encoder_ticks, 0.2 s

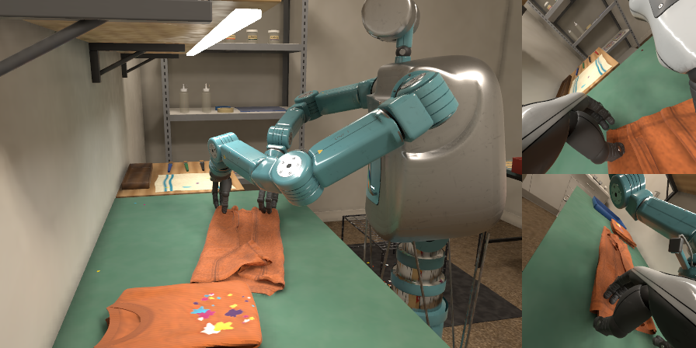R joints 86 38 -102 113 69 -36 5, 425 -36 22, 1 5 -100, 26 96 5, 36, tips 15 22 124, 21 72 125, 4 72 125. L joints 64 10 -57 72 58 -65 -18, 568 -24 22, 0 1 -100, -43 90 1, 36, tips 15 -21 124, 21 -73 125, 4 -73 125. Torso joints 255. Base. Camera 300 1142 414, 13 -96 -24, -99 -13 0
3031,2486,888,3331,2832,1640,2101,36,15,22,124,21,72,125,4,72,125,2776,2157,1404,2867,2713,1311,1845,36,15,-21,124,21,-73,125,4,-73,125,255,0,0,2048

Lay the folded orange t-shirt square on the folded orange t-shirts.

3023,2483,886,3325,2824,1645,2101,36,15,21,124,21,72,125,4,72,126,2773,2154,1402,2858,2711,1315,1841,36,15,-21,124,21,-72,125,4,-73,125,255,0,0,2048
